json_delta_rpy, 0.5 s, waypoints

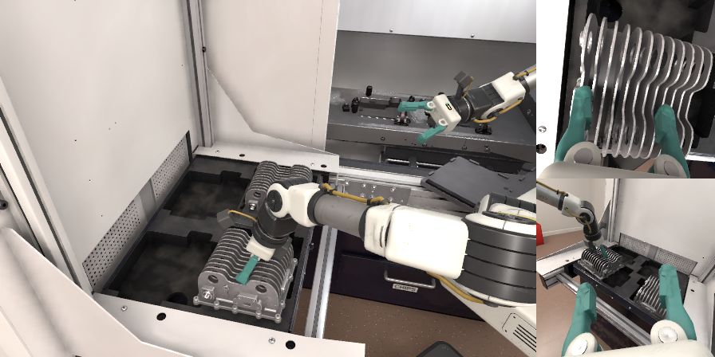R 348 102 1156, 22 97 -9, 89 -16 42, 72. L 333 524 972, 29 26 -92, 65 -76 -1, 72. Camera -132 776 1564, 68 -43 -59, -53 -85 0

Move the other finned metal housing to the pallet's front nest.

{"right": {"position": {"x": -0.7, "y": -0.7, "z": 0.5}, "rotation": {"roll": 0.1, "pitch": -0.1, "yaw": 0.0}}, "left": {"position": {"x": 3.2, "y": -8.9, "z": 4.2}, "rotation": {"roll": -0.8, "pitch": -0.1, "yaw": 0.5}}}
